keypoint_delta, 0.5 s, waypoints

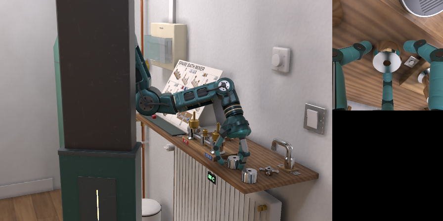R 229 487 1252, 0 100 0, -41 0 91, 61, tips 0 -39 153, 34 20 153, -33 19 153. Base. Camera 1458, 0 24 97, 100 0 0

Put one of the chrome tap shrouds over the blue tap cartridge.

R502500501498500503502500495t500503500i497498500m502498500 B500500500
